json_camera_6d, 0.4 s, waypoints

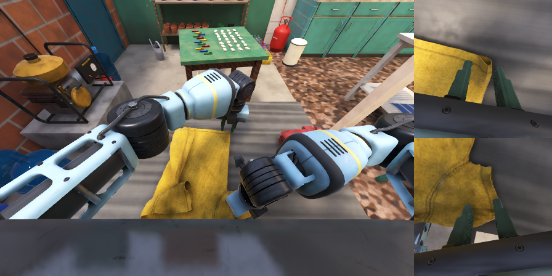R 105 203 421, 0 59 81, 89 -37 27, 29. L 88 -42 597, -6 58 81, 99 14 -2, 32. Base. Head 0 54. Camera 503, 0 -59 -81
{"right": {"position": [0.105, 0.203, 0.421], "rotation": [-0.463, -0.712, 0.527, 0.886, -0.375, 0.272], "gripper": 0.029}, "left": {"position": [0.088, -0.042, 0.597], "rotation": [0.127, -0.805, 0.579, 0.990, 0.139, -0.024], "gripper": 0.032}, "base": [0.000, 0.000, 0.000], "head": [0.001, 0.944]}

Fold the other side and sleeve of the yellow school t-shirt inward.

{"right": {"position": [0.100, 0.219, 0.438], "rotation": [-0.471, -0.707, 0.527, 0.882, -0.373, 0.287], "gripper": 0.029}, "left": {"position": [0.088, -0.019, 0.612], "rotation": [0.128, -0.801, 0.585, 0.989, 0.144, -0.020], "gripper": 0.032}, "base": [0.000, 0.000, 0.000], "head": [0.001, 0.941]}
